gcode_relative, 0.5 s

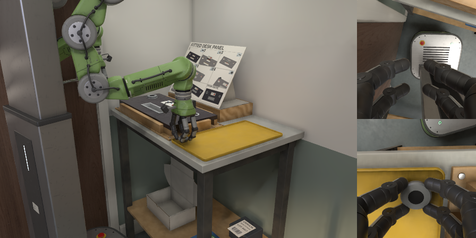R 274 -318 27, 0 0 -100, 24 97 0, 19, tips 20 -17 146, 18 18 146, -18 16 146, -18 -17 146. L 241 178 155, 0 0 -100, 0 -100 0, 16, tips 18 16 146, 18 -16 147, -18 -16 147, -18 16 147. Base. Camera -514 -1011 448, 70 64 -32, 67 -74 -1

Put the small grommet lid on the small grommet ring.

T1 G91 G1 X89.7 Y-20.8 Z51.9 A0.0 B0.0 C0.0 S4.1
T1 M100 (thumb) 0.0 2.1 -0.8
T1 M100 (index) 0.0 -2.3 -1.2
T1 M100 (middle) 0.0 -2.2 -0.9
T1 M100 (ring) 0.0 3.9 -2.1
T2 G91 G1 X0.0 Y-0.2 Z0.0 A0.0 B0.0 C0.0 S16.9
